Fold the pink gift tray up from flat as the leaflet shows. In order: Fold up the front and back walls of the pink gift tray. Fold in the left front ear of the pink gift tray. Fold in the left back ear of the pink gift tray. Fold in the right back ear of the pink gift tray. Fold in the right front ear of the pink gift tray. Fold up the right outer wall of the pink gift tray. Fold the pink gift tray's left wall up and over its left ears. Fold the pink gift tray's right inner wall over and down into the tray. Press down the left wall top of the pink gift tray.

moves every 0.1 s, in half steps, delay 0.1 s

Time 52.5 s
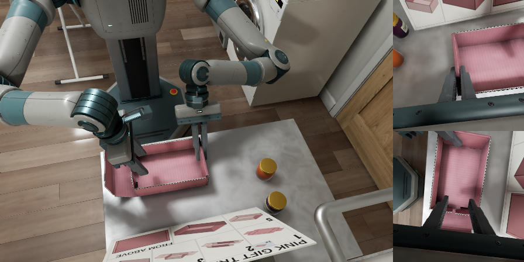C557 R475675334526597504518500402049e381636361 L515692346511581442402501482009e575665426

R629494496504500471500
R630498498504500471500 L498498501
R631498496504500471500
R631500496504500471500
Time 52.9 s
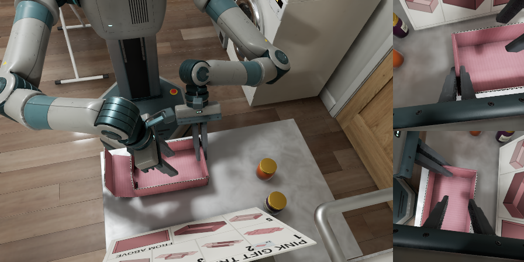C557 R496675333540591508518500402049e393639361 L515692346511581442402501482009e575665426

R624500497502502472500
R589500499501502477500
hold
R517498500
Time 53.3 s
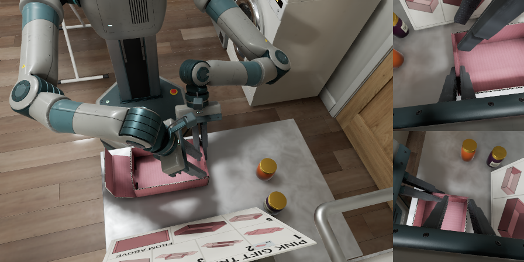C557 R514675333552585510518500402049e406642363 L515692346511581442402501482009e575665426

hold
hold
hold
R501512502500500500460
R504526502500500500460
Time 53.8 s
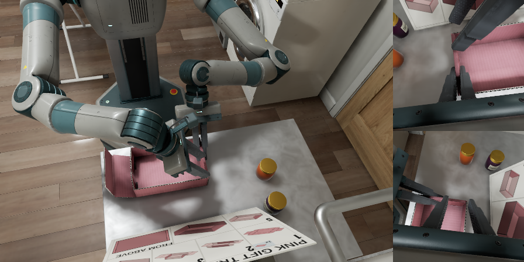C557 R516675332554584509518500402049e406643363 L515692346511581442402501482008e575665426

R504538502500500500460
R501542502500500500484
R499540503 L498500501
R497536502 L497504502
